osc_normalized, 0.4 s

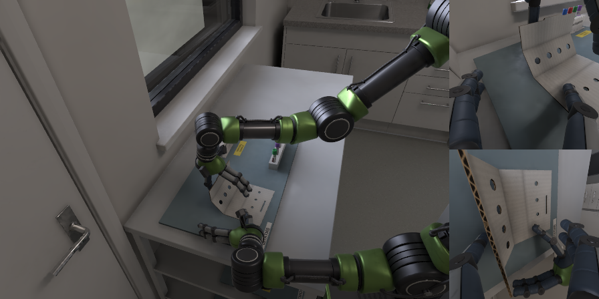R 645 -62 64, -48 18 -86, -81 30 51, 116, tips 0 -67 146, 12 66 147, -12 66 147. L 655 25 34, 59 -71 -40, -80 -58 -16, 126, tips 0 75 146, 12 -74 147, -12 -74 147. Base. Camera 569 561 778, 10 -75 -65, -99 -9 -5

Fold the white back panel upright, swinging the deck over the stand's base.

[-0.006, -0.004, -0.004, 0.017, 0.038, -0.005, -0.66, 0.000, 0.051, 0.005, 0.000, -0.045, 0.006, 0.000, -0.036, 0.004, -0.003, -0.004, -0.023, 0.000, 0.000, 0.000, -1.00, 0.000, 0.000, 0.000, 0.000, 0.000, 0.000, 0.000, 0.000, 0.000, 0.000, 0.000, 0.000]
